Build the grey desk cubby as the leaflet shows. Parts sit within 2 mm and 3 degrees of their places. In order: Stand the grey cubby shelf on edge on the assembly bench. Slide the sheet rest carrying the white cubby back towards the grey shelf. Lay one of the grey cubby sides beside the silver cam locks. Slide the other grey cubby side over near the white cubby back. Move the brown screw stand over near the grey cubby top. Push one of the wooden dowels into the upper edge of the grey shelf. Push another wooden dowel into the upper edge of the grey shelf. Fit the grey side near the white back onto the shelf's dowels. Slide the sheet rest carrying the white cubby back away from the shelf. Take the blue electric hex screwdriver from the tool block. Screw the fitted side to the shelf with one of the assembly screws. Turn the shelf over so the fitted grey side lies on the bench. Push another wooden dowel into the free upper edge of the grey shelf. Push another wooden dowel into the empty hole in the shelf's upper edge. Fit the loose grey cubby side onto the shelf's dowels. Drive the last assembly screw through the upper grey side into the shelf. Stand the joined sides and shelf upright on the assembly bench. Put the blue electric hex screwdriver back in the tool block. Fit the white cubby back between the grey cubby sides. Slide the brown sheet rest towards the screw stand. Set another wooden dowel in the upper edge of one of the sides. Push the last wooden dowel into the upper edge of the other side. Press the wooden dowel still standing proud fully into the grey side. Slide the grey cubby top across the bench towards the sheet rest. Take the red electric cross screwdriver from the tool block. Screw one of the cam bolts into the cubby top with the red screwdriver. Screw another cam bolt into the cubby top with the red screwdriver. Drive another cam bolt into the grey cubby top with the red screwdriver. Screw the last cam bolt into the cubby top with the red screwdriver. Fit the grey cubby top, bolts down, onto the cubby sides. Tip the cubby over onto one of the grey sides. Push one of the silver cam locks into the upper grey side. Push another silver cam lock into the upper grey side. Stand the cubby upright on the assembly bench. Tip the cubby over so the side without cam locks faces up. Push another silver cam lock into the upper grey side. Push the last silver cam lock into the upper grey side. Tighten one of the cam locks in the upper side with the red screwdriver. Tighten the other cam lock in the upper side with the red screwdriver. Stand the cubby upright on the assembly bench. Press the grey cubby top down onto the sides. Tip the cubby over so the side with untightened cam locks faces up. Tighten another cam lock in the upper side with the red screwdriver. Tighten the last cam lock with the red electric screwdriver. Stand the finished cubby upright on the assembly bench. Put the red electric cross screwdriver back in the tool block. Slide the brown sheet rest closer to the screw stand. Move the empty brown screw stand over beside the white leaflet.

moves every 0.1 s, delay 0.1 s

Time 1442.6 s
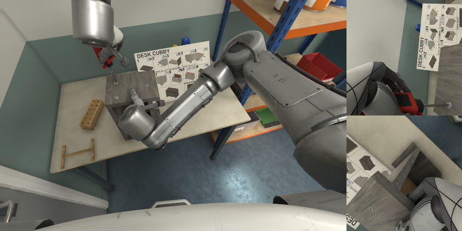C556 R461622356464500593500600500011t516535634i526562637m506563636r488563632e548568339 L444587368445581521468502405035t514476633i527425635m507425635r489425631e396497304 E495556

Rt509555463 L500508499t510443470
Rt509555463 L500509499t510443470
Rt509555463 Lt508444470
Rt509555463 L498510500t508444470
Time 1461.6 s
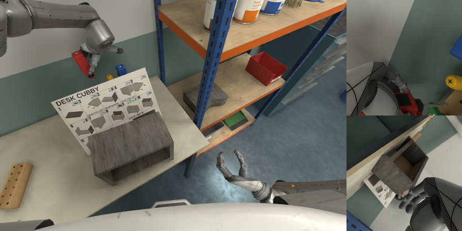C556 R556656307481483597402500481046t514520634i525582635m507582635r488582631e643594263 L400628399456585470553497415036t514476634i526424636m505424635r488425632e406538324 E495556

L498519501t509450477
L499517501t509450477
L499515500500501499500t509450476
L499512499t508450476
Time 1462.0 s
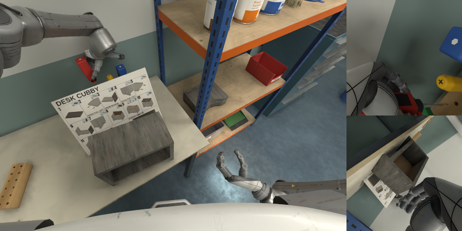C556 R556656307481483597402500481046t514520634i525582635m507582635r488582631e643594263 L400637400456585469553497415036t514476634i526424636m505424635r488425632e408544324 E495556

L500510499t508450477
L500508499t508450477
L500507499t508450477
L500504498t508450477
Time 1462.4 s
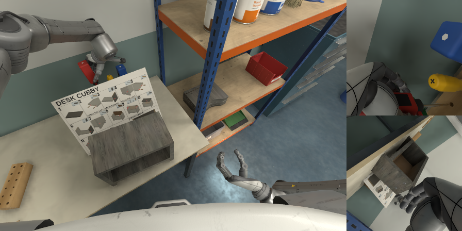C556 R556656307481483597402500481046t514520634i525582635m507582635r488582631e643594263 L400641401457585470553496415036t514476634i526424636m505424635r488425632e409548325 E495556

L500501498t508450477
Lt508450477
Lt508450477
Lt508450477
Lt508450477
Lt508450477
L499498499t508450477
Lt508450477
L499498498t508450477
Lt508450477
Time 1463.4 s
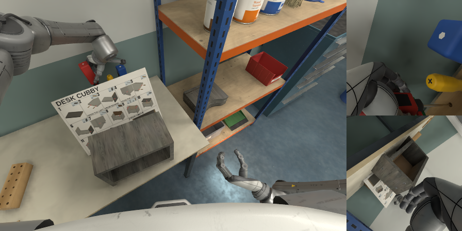C556 R556656307481483597402500481046t514520634i525582635m507582635r488582631e643594263 L400643401457585470553496415036t514476634i526424636m505424635r488425632e409550325 E495556

Lt508450477
Lt508450477
L500501498500500501500t508450477
L501503498t508450477
L501505498499500501500t508450477
L500505499t508450477
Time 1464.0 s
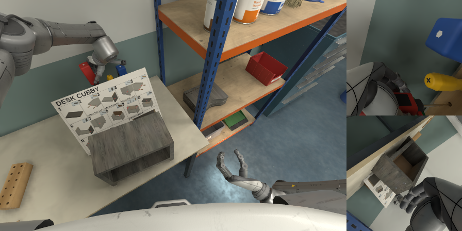C556 R556656307481483597402500481046t514520634i525582635m507582635r488582631e643594263 L400643400456585470553497415036t514476634i526424636m505424635r488425632e410550325 E495556

L499507499t508450477
L499508498t508450477
L499509498t508450477
L500510498t508450477
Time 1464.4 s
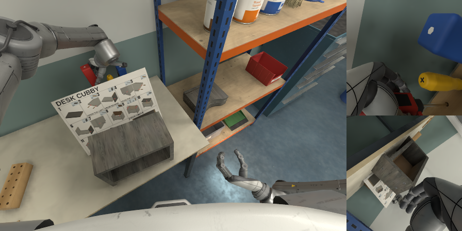C556 R556656307481483597402500481046t514520634i525582635m507582635r488582631e643594263 L400647400456584469553496415036t514476634i526424636m505424635r488425632e411553325 E495556

L500510498t507450477
L500510498t507450477
L500510499t507450477
L500510499t507450477
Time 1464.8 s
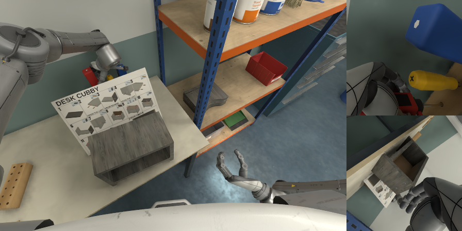C556 R556656307481483597402500481046t514520634i525582635m507582635r488582631e643594263 L400652400456584469553496415036t514476634i526424636m505424635r488425632e413557326 E495556

L500510498t507450477
L499510498t507450477
L499508498t507450476
L499507498t507450476i497528491
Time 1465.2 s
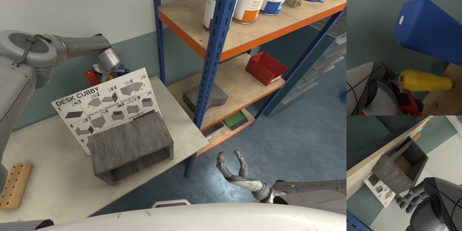C556 R556657307481483597402500481046t514520634i525582635m507582635r488582631e642595263 L400656401456584469553496415036t514476634i526424636m505424635r487425631e415561326 E495556

L498506498t507450476
L498504498t507450476
Lt507450476i496527491
Lt507450476
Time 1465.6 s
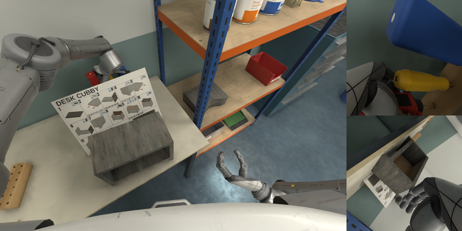C556 R556657307481483597402500481046t514520634i525582635m507582635r488582631e642595264 L400657401456584469553497415035t514476634i527424636m505424635r488425631e416563326 E495556

Lt507450476r501507498
Lt507450476
L498503497t504465488i497518495m500509497r500505499
L498502497t501491498i499504499m500502499r499501500
L498501497t500501500i500499500m500499500r499500500
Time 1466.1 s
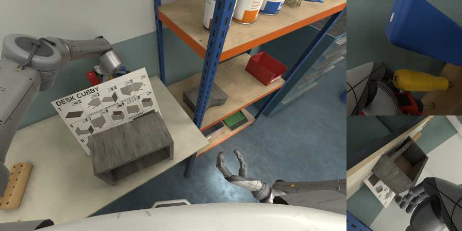C556 R556657307481483597402500481046t514520634i525582635m507582635r488582631e642595264 L401658401456584469553497415036t514476634i526424636m505424635r488425631e416563326 E495556

Lr500499500
Li501499500m500499500r500499500
Lt500499500m500499500r500498500
Lt500502499i500496500m500496500r500496500
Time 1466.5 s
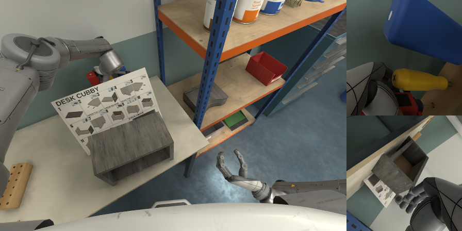C556 R556656307481483597402500481046t514520634i525582635m507582635r488582631e643594263 L401658400456584469553496415040t514479634i527422636m505423635r487423631e415563326 E495556

Lt499506499i499493499m500492500r500493500
Lt499509500i498492500m501490501r501491500
Lt499505501i499495500
Lt500501501i499499500m501497500r501497500
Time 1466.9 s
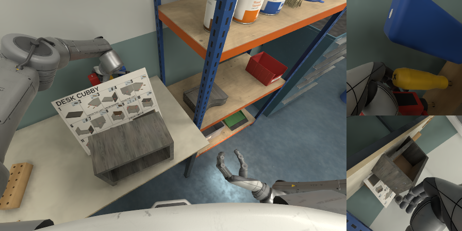C556 R556656307481483597402500481046t514520634i525582635m507582635r488582631e643594263 L400658400456584469553496415055t513486633i526414636m506414635r488415631e415563326 E495556

L500496499m500501500
L500488499t500498500m500502500
L499479498m500502500
L499475498
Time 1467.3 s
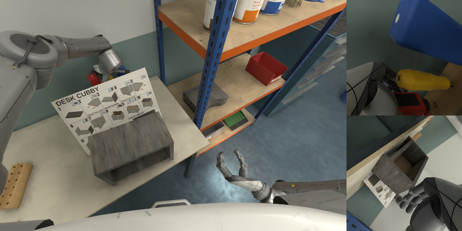C556 R556656307481483597402500481046t514520634i525582635m507582635r488582631e643594263 L401655400456584469553496415055t513485634i525415635m506414635r489414631e415561326 E495556

L499475498
L499476498
L499475499
L500475499
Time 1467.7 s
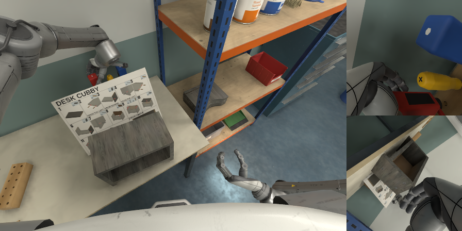C556 R556656307481483597402500481046t514520634i525582635m507582635r488582631e643594263 L401645400456584469553497415054t513485634i525415635m506414635r489414631e411553326 E495556

L499473498
L499467498
L499461498
L500457497
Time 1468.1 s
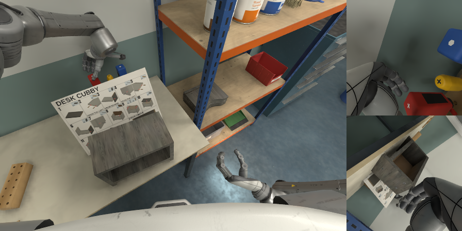C556 R556656307481483597402500481046t514520634i525582635m507582635r488582631e643594263 L401633400456584469552497415054t513485634i525415635m506414635r489414631e408544325 E495556

L500456496
L500454495
L499451493
L499448490
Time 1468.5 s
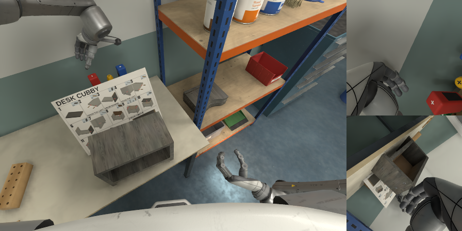C556 R556656307481483597402500481046t514520634i525582635m507582635r488582631e643594263 L401615399456584469552497415054t513485634i525415635m506414635r489414631e404532322 E495556

L498447486500499500500
L496450479501498500500
L493461470501497500500
L490484459502495500500e480476479
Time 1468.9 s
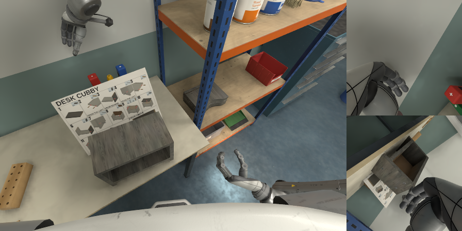C556 R556656307481483597402500481046t514520634i525582635m507582635r488582631e643594263 L400594393456585470554498416054t513485634i525415635m506414635r489414631e399517316 E495556

L486505451502494500500
L485518449503493500500
L485523449503493500500
L485525449503493501500
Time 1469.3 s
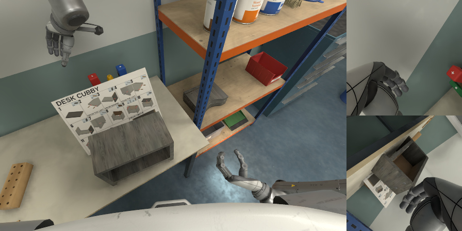C556 R556656307481483597402500480046t514520634i525582635m507582635r488582631e643595264 L396596374458586471560502420054t513485634i525415635m506414635r489414631e389509307 E495556

L485525449503493501500
L485525449503493500500
L486525449503493500500
L486525449503493500500
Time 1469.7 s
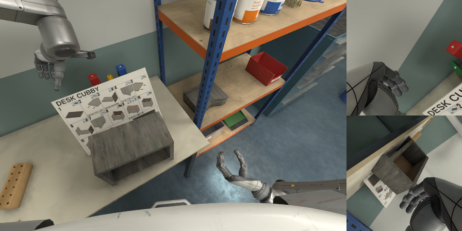C556 R556656307481483597402500480046t514520634i525582635m507582635r488582631e643595264 L390606354461587472567506426054t513485634i525415635m506414635r489414631e380510299 E495556

L486525449503492500500
L486525450503491500500
L485525450503489501500
L486525452504487500500e488514492
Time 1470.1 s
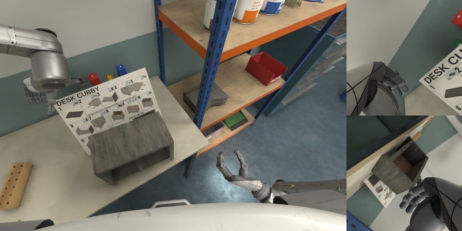C556 R556656307481483597402500480046t514520634i525582635m507582635r488582631e643595264 L385616333463589472575510435054t513485634i525415635m506414635r489414631e372515293 E495556

L486526451505486500500e489516493
L486527452505485500500
L486527452505484500500
L486527452505484500500
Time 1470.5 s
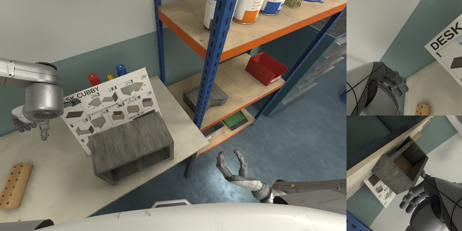C556 R556656307481483597402500480046t514520634i525582635m507582635r488582631e643595264 L380628314469591472587515452054t513485634i525415635m506414635r489414631e366521289 E495556

L486526452506484500500
L485526452506483500500
L486526452506484500500
L486527452506484499500
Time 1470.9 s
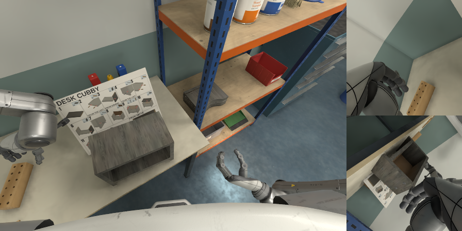C556 R556656307481483597402500480046t514520634i525582635m507582635r488582631e643595264 L374639294475593474595518475054t513485634i525415635m506414635r489414631e361530284 E495556

L486526452506484499500
L485525451506483498500
L485525451507483497500e484517466
L485525451508483497500e484515463
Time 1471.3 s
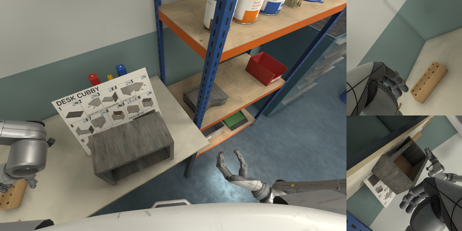C556 R556656307481483597402500480046t514520634i525582635m507582635r488582631e643595264 L369650274483596477599517500054t513485634i525415635m506414635r489414631e355538274 E495556

L484525451509484497500e487510466
L484525451509484496500
L485525452508484496500
L485524451508483497500
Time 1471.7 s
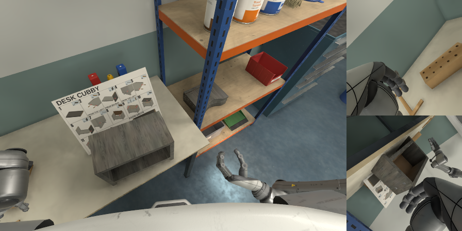C556 R556656308481483597402500481046t514520634i525582635m507582635r488582631e643594264 L363661255492599487596511524054t513485634i525415635m506414635r489414631e349543260 E495556

L486523454508484497500
L488520459507486497500
L490517465506489497500e496505477
L493513473505491498500
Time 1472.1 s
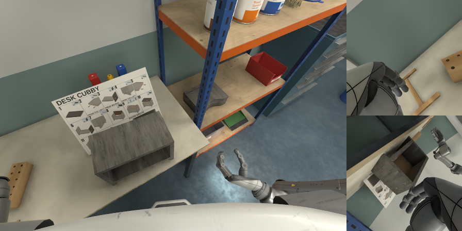C556 R556656308481483597402500480046t514520634i525582635m507582635r488582631e643594264 L358671238498600496589503545054t513485634i525415635m506414635r489414631e347546250 E495556

L495508481503494499500
L498503491501497499500
hold
hold
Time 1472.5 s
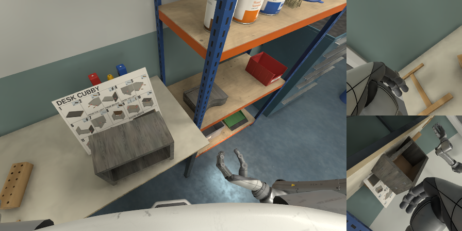C556 R556656308481483597402500481046t514520634i525582635m507582635r488582631e643594265 L356674232500600500585500552054t513485634i525415635m506414635r489414631e346547245 E495556

L500500499
L500503499t500498500i500502500m500502500r500503500
L501513499t501494500i500506500m500506500r500506500
L502522499500499501500t501491500i500509500m500509500r500509500
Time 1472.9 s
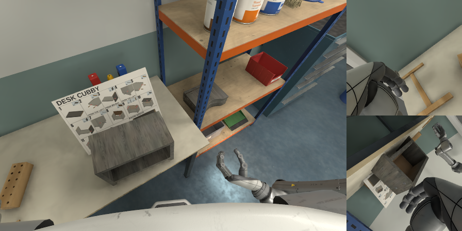C556 R556656308481483597402500481046t514520634i525582635m507582635r488582631e643594265 L356675232500600500585500552052t513484634i525416635m506415635r489415631e346547245 E495556

L502526499t501491500i500505500m500505500r500505500
L501524499t501497500i500505500m500505500r500505500
L501519499t500497500m500503500r500503500
L501514499m500501500
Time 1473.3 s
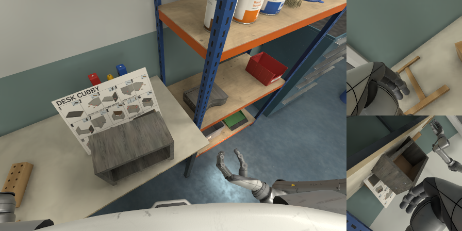C556 R556656308481483597402500481046t514520634i525582635m507582635r488582631e643594264 L357685231500600500585500553036t514475634i525423635m506423635r489423632e347558249 E495556

L501510499t500501500m501500500
L500507499t500499500m500501500
L500506499t500496500i500502500
L500505499t500500501i500501500m499500500
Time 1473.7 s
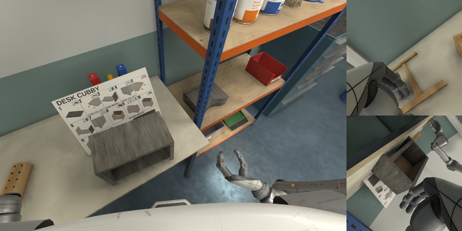C556 R556656308481483597402500481046t514520634i525582635m507582635r488582631e643594264 L357690231500600500585500553034t514475634i525425635m507425635r489425631e348563251 E495556

L501503499t500499500m500501500
L501501499t500501500i500499500
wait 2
Lt500499500i500503500m500502500r500503500
Lt501496500i500505500m500505500r500505500
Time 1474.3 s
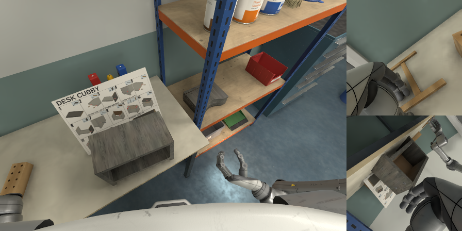C556 R556656308481483597402500481046t514520634i525582635m507582635r488582631e643594264 L356691231500600500585500553030t515472634i525426635m506426635r489425631e348564252 E495556

Lr500505500
Lt501496500i500505500m500505500r500505500
Lt501495500i500505500m500505500r500505500
Li500505500m500505500r500505500
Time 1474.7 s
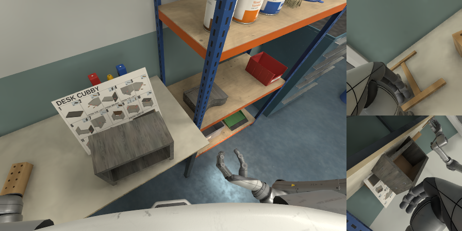C556 R556656308481483597402500481046t514520634i525582635m507582635r488582631e643594264 L357691232500600500585500553023t515470634i525431635m506432635r489431631e348564252 E495556

Lt501495500i500505500m500505500r500505500
Lt501494500i500505500m500505500r500505500
Lt501494500i500505500m500505500r500506500
Lt501493500i500506500m500505500r500506500
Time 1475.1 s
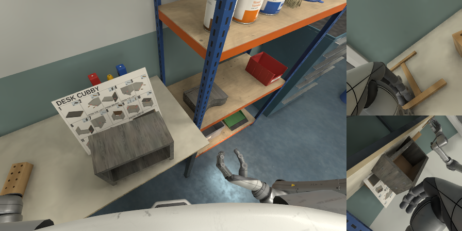C556 R556656308481483597402500481046t514520634i525582635m507582635r488582631e643594264 L357690232500600500585500553013t516467635i525438636m506438635r489437632e348564252 E495556

Lt501493500i500506500m500505500r500506500
Lt501496499i499502500m500501500r500505500
Lt501491497i499503498m500501499
Lt502487495i498505497m500502498r500502499
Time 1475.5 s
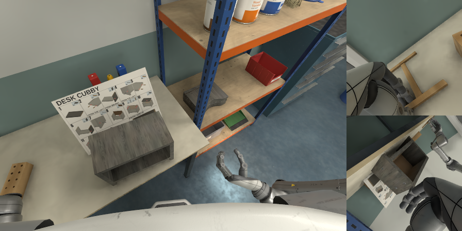C556 R556656308481483597402500481046t514520634i525582635m507582635r488582631e643594264 L356690231500600500585500553009t516466636i525441636m506441636r489444632e348564252 E495556

Lt502487496r500502499
Lt501490498i499504499
Lt501491498r500501500
Lt501491497
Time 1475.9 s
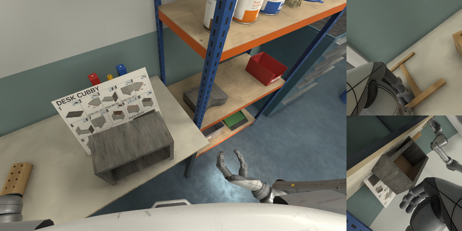C556 R556656308481483597402500481046t514520634i525582635m507582635r488582631e643594264 L357690231500600500585500553008t516464635i525440636m507441635r489444632e348564252 E495556

Lt501491497i499505498
L502501501
L507501508
L512501515500501500500
L515500519500502500500t500491498e505506516
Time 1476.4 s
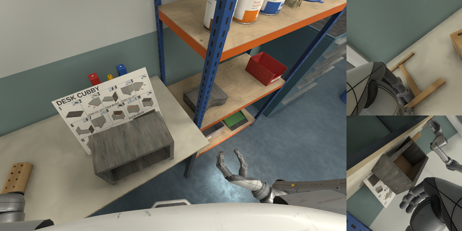C556 R556656308481483597402500481046t514520634i525582635m507582635r488582631e643594265 L358691234500600500585501553008t516464634i524440636m507441635r489444632e348564253 E495556

L515500520501502500500t500491498
L515500520501502500500t500491498i500505498
L515500519500502500500t500491498
L515500518500502500500t500491498
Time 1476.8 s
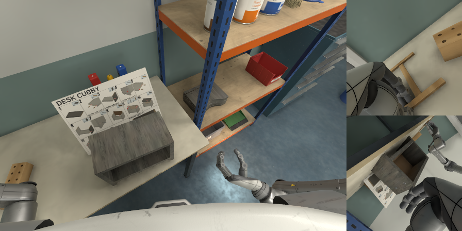C556 R556656308481483597402500481046t514520634i525582635m507582635r488582631e643595264 L364691242500600500587500550008t516464635i525440636m507441635r489444632e350566258 E495556

L514500517500502500500t500491497r500502499
L511500514500502500500t500491497
L508500510t500491497
Lt500491498r500501500
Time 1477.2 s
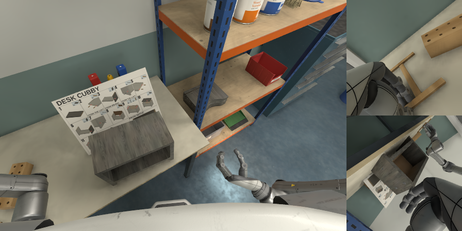C556 R556656308481483597402500481046t514520634i525582635m507582635r488582631e643595264 L369691248500600499588501548008t516464634i525440635m507441635r489445631e351568262 E495556

Lt500491498
Lt500491498
Lt500491497
Lt500494498i499503499m500501499
Lt500499500i500501500m500501500
Lt500501500i500499500m500499500r500499500
hold
Lt500501500i500499500m500498500r500498500
Lt500501500i500499500m500498500r500498500
